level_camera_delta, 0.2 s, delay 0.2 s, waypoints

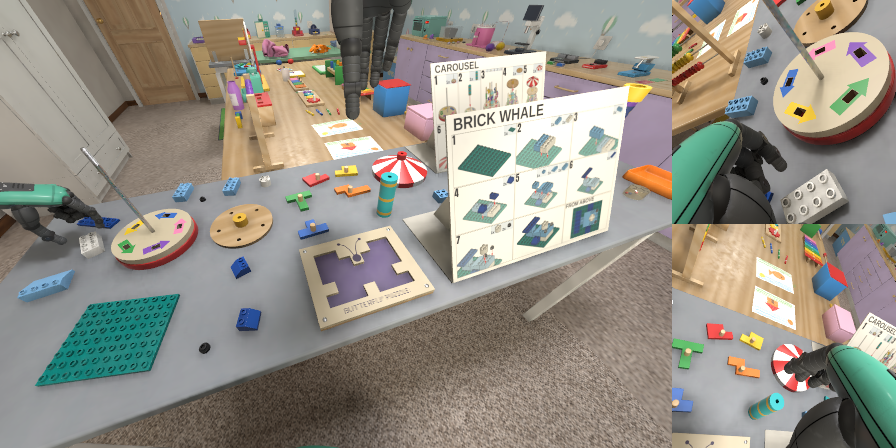R 21 86 326, 0 100 0, 8 0 100, 96, tips 15 -12 123, 21 106 124, 4 106 125, -13 107 122, -28 104 102. L -575 353 350, 1 100 1, -74 1 -67, 34, tips 15 -13 124, 15 -80 125, 6 -44 75, -10 -40 66, -21 -39 59. Base. Head 5 28. Camera 402, -2 70 71, 100 2 0

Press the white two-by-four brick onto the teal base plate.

R500500500 L500504496500500500491t501490499i501509499m500500499r500500498l500500500 B500500500
